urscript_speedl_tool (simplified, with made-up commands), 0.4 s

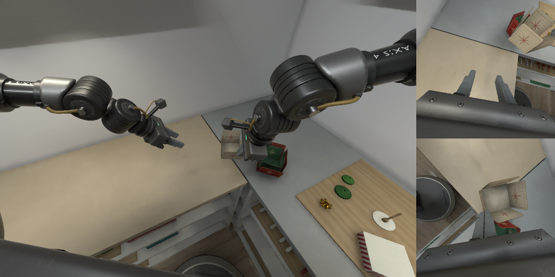R 108 407 323, -16 94 29, 2 -29 96, 0. L -113 425 396, 57 77 31, 47 0 -88, 45. Base. Camera 1425, 0 73 69, 100 0 0

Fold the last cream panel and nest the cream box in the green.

right: speedl(in_tool([-0.004, -0.002, -0.002, 0.00, 0.00, 0.00]), a=5)
right: rq_move(255)
left: speedl(in_tool([0.002, 0.001, 0.002, 0.00, 0.00, 0.00]), a=5)
left: rq_move(150)
set_base([0.000, 0.000, -0.322])
